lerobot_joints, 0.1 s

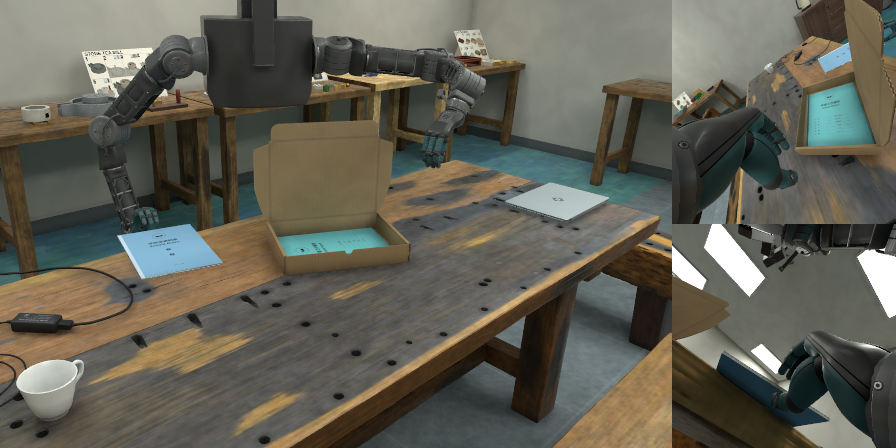R joints -22 46 -52 68 48 110 -11, 227 -355 3, 98 22 -1, 0 0 100, 30, tips 15 25 124, 21 69 126, 4 70 126, -13 70 122. L joints 68 78 -68 95 113 -64 -48, 517 394 252, -1 0 -100, -53 85 0, 34, tips 15 -22 125, 21 -71 126, 4 -71 125, -13 -72 121. Torso joints 339. Base. Camera 1983 -326 711, -89 27 -38, 28 96 3
{"right_j1.pos": -21.7, "right_j2.pos": 46.4, "right_j3.pos": -52.0, "right_j4.pos": 67.7, "right_j5.pos": 47.8, "right_j6.pos": 109.7, "right_j7.pos": -10.5, "right_grip.pos": 31, "right_thumb_x.pos": 15.0, "right_thumb_y.pos": 24.6, "right_thumb_z.pos": 124.4, "right_index_x.pos": 20.9, "right_index_y.pos": 69.4, "right_index_z.pos": 125.7, "right_middle_x.pos": 4.1, "right_middle_y.pos": 69.6, "right_middle_z.pos": 125.6, "right_ring_x.pos": -12.6, "right_ring_y.pos": 69.6, "right_ring_z.pos": 121.8, "left_j1.pos": 67.9, "left_j2.pos": 78.4, "left_j3.pos": -68.5, "left_j4.pos": 95.4, "left_j5.pos": 112.7, "left_j6.pos": -64.1, "left_j7.pos": -48.1, "left_grip.pos": 35, "left_thumb_x.pos": 15.3, "left_thumb_y.pos": -22.4, "left_thumb_z.pos": 124.8, "left_index_x.pos": 20.8, "left_index_y.pos": -71.3, "left_index_z.pos": 125.7, "left_middle_x.pos": 3.6, "left_middle_y.pos": -71.2, "left_middle_z.pos": 125.4, "left_ring_x.pos": -12.6, "left_ring_y.pos": -71.7, "left_ring_z.pos": 121.3, "t1.pos": 339.0, "forward.pos": 0.0, "left.pos": 0.0, "turn_left.pos": 0.0}

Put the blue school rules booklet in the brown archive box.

{"right_j1.pos": -19.9, "right_j2.pos": 45.9, "right_j3.pos": -51.5, "right_j4.pos": 67.9, "right_j5.pos": 47.9, "right_j6.pos": 107.5, "right_j7.pos": -10.3, "right_grip.pos": 29, "right_thumb_x.pos": 14.9, "right_thumb_y.pos": 27.0, "right_thumb_z.pos": 124.4, "right_index_x.pos": 20.9, "right_index_y.pos": 66.5, "right_index_z.pos": 125.7, "right_middle_x.pos": 4.2, "right_middle_y.pos": 66.7, "right_middle_z.pos": 125.6, "right_ring_x.pos": -12.7, "right_ring_y.pos": 67.1, "right_ring_z.pos": 121.8, "left_j1.pos": 67.9, "left_j2.pos": 78.4, "left_j3.pos": -68.5, "left_j4.pos": 95.4, "left_j5.pos": 112.7, "left_j6.pos": -64.1, "left_j7.pos": -48.1, "left_grip.pos": 35, "left_thumb_x.pos": 15.4, "left_thumb_y.pos": -22.9, "left_thumb_z.pos": 124.7, "left_index_x.pos": 20.8, "left_index_y.pos": -71.3, "left_index_z.pos": 125.6, "left_middle_x.pos": 3.6, "left_middle_y.pos": -71.4, "left_middle_z.pos": 125.4, "left_ring_x.pos": -12.6, "left_ring_y.pos": -71.2, "left_ring_z.pos": 121.3, "t1.pos": 339.0, "forward.pos": 0.0, "left.pos": 0.0, "turn_left.pos": 0.0}
